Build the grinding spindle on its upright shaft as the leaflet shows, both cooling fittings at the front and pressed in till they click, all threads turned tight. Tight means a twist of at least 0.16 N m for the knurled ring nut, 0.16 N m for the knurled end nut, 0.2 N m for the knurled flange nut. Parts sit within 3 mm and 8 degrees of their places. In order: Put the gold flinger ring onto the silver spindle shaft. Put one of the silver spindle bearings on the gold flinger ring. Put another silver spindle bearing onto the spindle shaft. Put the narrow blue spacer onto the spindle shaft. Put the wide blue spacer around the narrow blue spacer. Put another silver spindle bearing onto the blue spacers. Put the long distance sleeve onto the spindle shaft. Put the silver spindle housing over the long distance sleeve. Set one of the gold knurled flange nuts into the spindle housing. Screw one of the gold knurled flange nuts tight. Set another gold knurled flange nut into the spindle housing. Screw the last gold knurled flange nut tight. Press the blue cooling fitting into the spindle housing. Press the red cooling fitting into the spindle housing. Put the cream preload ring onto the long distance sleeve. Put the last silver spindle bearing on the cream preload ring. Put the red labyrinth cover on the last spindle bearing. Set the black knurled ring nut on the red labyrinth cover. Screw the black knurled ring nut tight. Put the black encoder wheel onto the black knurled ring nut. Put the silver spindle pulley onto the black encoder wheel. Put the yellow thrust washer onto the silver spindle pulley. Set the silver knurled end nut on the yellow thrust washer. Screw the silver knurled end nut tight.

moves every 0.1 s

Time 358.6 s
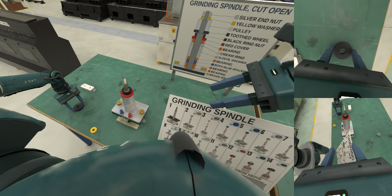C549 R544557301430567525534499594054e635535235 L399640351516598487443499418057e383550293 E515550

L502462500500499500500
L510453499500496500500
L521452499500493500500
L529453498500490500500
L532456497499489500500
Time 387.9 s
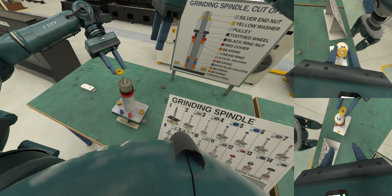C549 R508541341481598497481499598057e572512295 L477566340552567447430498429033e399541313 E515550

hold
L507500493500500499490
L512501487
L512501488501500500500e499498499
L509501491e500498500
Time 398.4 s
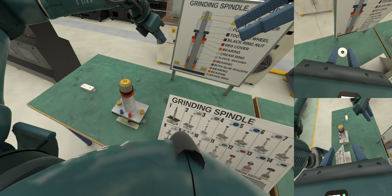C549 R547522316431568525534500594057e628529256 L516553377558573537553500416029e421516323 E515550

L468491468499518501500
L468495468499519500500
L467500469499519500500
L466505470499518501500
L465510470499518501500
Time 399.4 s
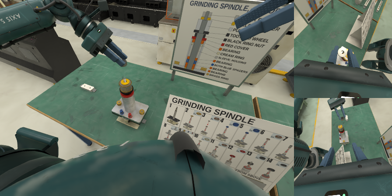C549 R547522316431568525534500594057e628529256 L480561343568573491487500401029e387531301 E515550

L481518478499513501500
L491514485499509501500
L497510491499505500500
L499505495499502500500
L499502498
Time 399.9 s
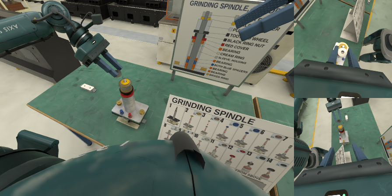C549 R547522316431568525534500594057e628529256 L476566337566573483475499403029e384533297 E515550

hold
hold
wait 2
L508500498500500500490
L516500496
L516500496
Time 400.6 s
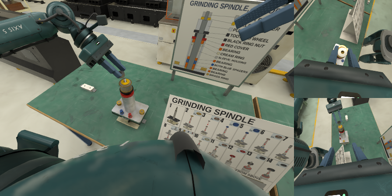C549 R547522316431568525534500594057e628529256 L480566336566573482475499403029e385533299 E515550

L511501497
L506504498
L502508499
L500510500
L499511500
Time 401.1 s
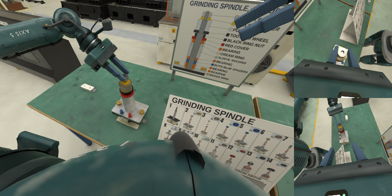C549 R547522316431568525534500594057e628529256 L483570335566573482475499403029e386534300 E515550

hold
L500502500
hold
hold
L500502501500500500510
L500502501500500500503
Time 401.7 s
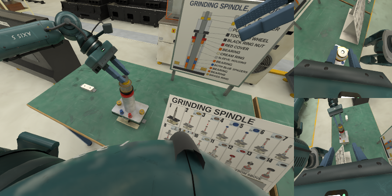C549 R547522316431568525534500594057e628529256 L482571335566573482475499403038e386534300 E515550

hold
hold
hold
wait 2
L500501500499500493500
L499502500497500486500
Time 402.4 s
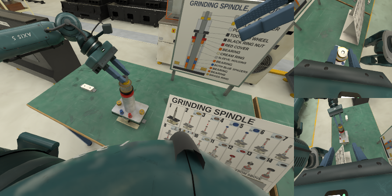C549 R547522316431568525534500594057e628529256 L483571335567572482475499403032e385535299 E515550

L498503500496500484500
L498503500496500485500
L499502497497500490500
L500500494
L510499492
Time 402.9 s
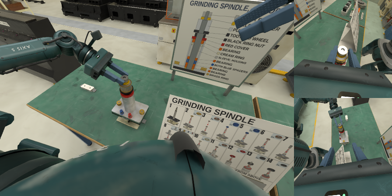C549 R547522316431568525534500594057e628529256 L482572334582553479476499403033e382538294 E515550

L520500491
L518500498
L507500506e507497511
L486500511
L470500512
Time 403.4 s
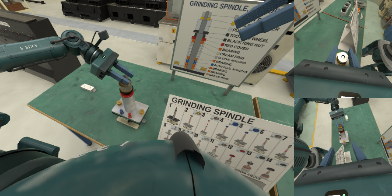C549 R547522316431568525534500594057e627529257 L485572335582553477474498403034e384538298 E515550

L474500506
L490500496
L514500489
L530500489
L526500496
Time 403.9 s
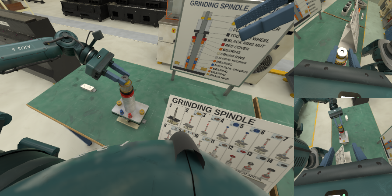C549 R547522316431568525534500594057e628528256 L485572334582553479476499403033e383538296 E515550

L510500505
L486500511
L470500512
L474500506
L490500496
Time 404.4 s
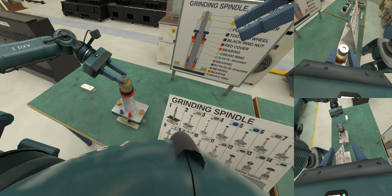C549 R547522316431568525534500594057e628529256 L479572336582553478475499403032e382538294 E515550

L514500489
L530500489
L526501496
L510500505e508498512
L486500511e499496499
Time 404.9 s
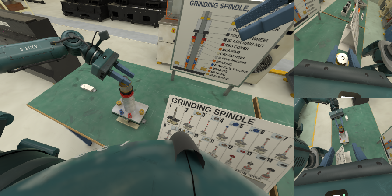C549 R547522316431568525534500594057e627529257 L488572334582553478475498403033e385538299 E515550

L469500512
L473500506
L490500496
L514500489
L530500489
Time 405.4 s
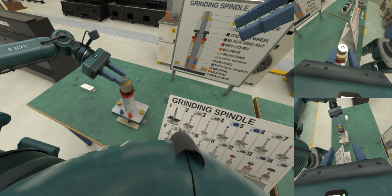C549 R547522316431568525534500594057e628528256 L481572335582553479476499403033e382538294 E515550

L526500496
L510499505
L486499511
L470500512
L474500506
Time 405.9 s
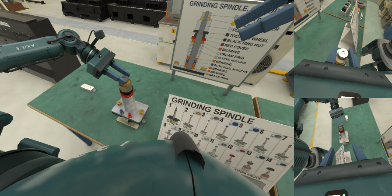C549 R547522316431568525534500594057e627529257 L482572336582553477474498403033e383538296 E515550

L490500496
L514500489
L530500489
L526501496
L510500505
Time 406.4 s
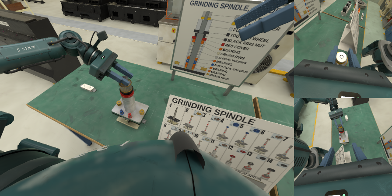C549 R547522316431568525534500594057e627529256 L487572333582553479475499403032e384539298 E515550

L486500511
L470500512
L474500512
hold
L499500505
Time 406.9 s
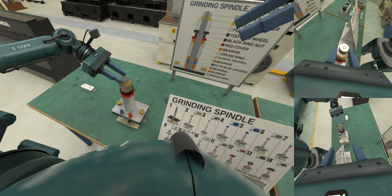C549 R547522316431568525534500594057e628529256 L479572337582553477474498403033e383539295 E515550

hold
L501500502
L500500497
L501500491
L515500488e500497502
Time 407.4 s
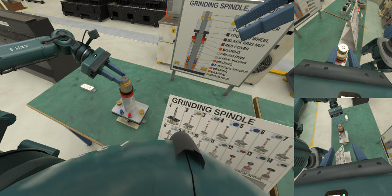C549 R547522316431568525534500594057e628528256 L479572335582553478475499403032e382539293 E515550

L529500490e508497513
L526500496
L511500505
L486500512
L469500511
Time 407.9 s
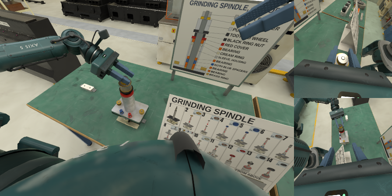C549 R547522316431568525534500594057e627528257 L486572335582553477474498403034e384538298 E515550

L473501506
L490500496
L514500488
L530500490
L526500496
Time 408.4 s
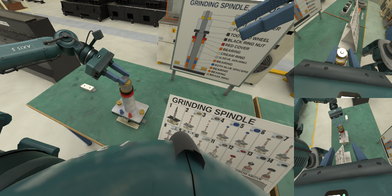C549 R547522316431568525534500594057e628528256 L485572334582553479476499403032e383538296 E515550

L510500506500501500500
L486500512
L469500511
L472500506
L490500496
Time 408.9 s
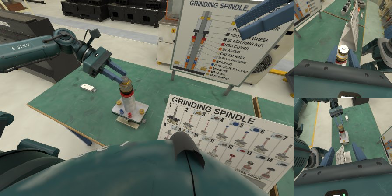C549 R547522316431568525534500594057e628528257 L479572336582553478475499403032e382538295 E515550

L515501488
L530500490e508496514
L526500496e511497516
L510500505
L486500512
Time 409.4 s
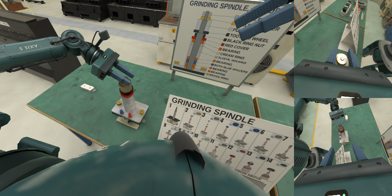C549 R547522316431568525534500594057e627529256 L488572335582553478475499403032e385538299 E515550

L470500510
L471503505
L485503498
L511500490
L530499489
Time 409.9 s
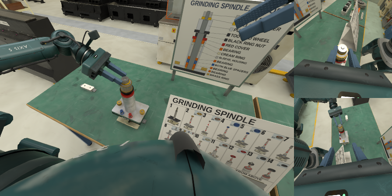C549 R547522316431568525534500594057e628528256 L480572335582553479476499403033e382538294 E515550

L528500495
L513500504
L487500512
L469500510
L468503504
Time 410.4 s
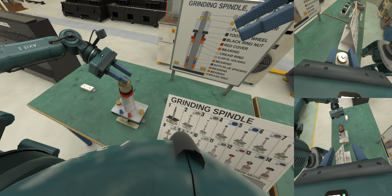C549 R547522316431567525534500594057e627529257 L483572336582552477474498403033e383539297 E515550

L479503499
L502500493
L515499493
L515500497
L509501499499502500467
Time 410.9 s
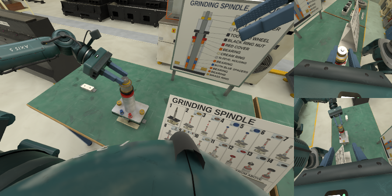C549 R547522316431568525534500594057e628528256 L482572335582553479476499403032e382539294 E515550

L505501501
L501500501500500500500
hold
hold
hold
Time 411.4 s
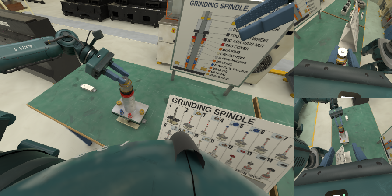C549 R547522316431568525534500594057e628528256 L483572335582553478475499403029e383539296 E515550

L501500500500507500500
L501500499500515500500e512498518
L501500499500518500500
L500500499501517500500
L500500500501517500500
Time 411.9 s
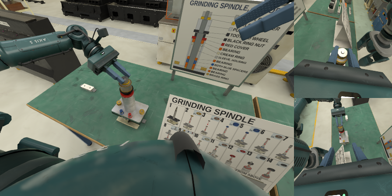C549 R547522316431568525534500594057e628528256 L483572334573553458450499413029e389539304 E515550

L499500500500516500500
L500500500500511500500
hold
L500500501
hold
L500500501500501499510
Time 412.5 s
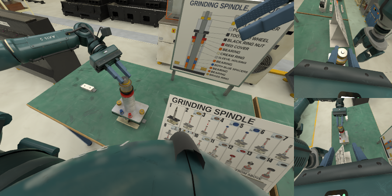C549 R547522316431568525534500594057e628528257 L482572334567553449440498420029e393539308 E515550

L500500501500501499509
hold
hold
hold
hold
L487492509
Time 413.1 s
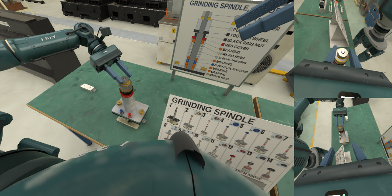C549 R547522316431568525534500594057e628528256 L482572334567553448440499420038e394539308 E515550

L472485518500499500500
L461488522500496500500
L456496523500493500540
L456503527499489499540
L460507530499485498540e490499489
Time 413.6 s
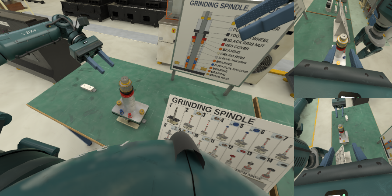C549 R547522316431568525534500594057e628528256 L462568347573552456449499414047e389539304 E515550

L466510528500483499533
L473511524500482500500
L484513516500482502500
L492512510501483503500
L497507504501490502500
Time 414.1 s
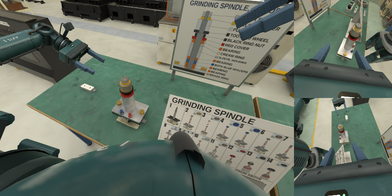C549 R547522316431568525534500594057e628528256 L450574358583553482479499402080e383539296 E515550

hold
hold
hold
hold
hold
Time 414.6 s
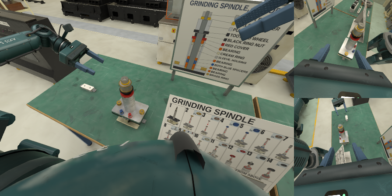C549 R547522316431568525534500594057e628528256 L450575358583553484482499402080e383539295 E515550

hold
hold
hold
hold
hold
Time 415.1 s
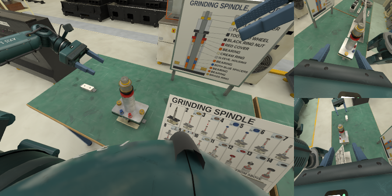C549 R547522316431568525534500594057e628528256 L450575358583553484482499402080e383539295 E515550

done
